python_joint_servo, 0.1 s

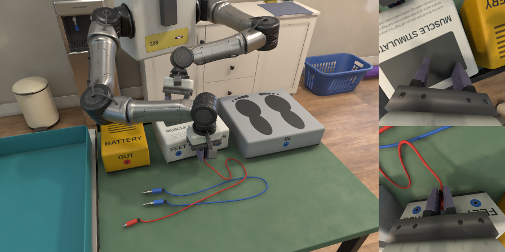R joints 65 29 -64 83 -113 99 61, 596 -175 46, 0 0 -100, -23 -97 0, 11. L joints 89 3 -98 110 -122 69 68, 409 -158 110, 35 -37 -86, -73 -68 0, 50. Torso joints 294. Base. Camera 1106 -570 657, -66 44 -61, 56 83 0
right.servo_j([1.133, 0.509, -1.125, 1.451, -1.979, 1.731, 1.060])
right.gripper.move(0.011)
left.servo_j([1.555, 0.051, -1.709, 1.923, -2.123, 1.210, 1.180])
left.gripper.move(0.050)
torso.move(0.294)
base.move(0.000, 0.000, 0.000)

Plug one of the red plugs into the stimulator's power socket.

right.servo_j([1.121, 0.522, -1.124, 1.497, -1.975, 1.739, 1.091])
right.gripper.move(0.000)
left.servo_j([1.545, 0.047, -1.723, 1.920, -2.135, 1.209, 1.186])
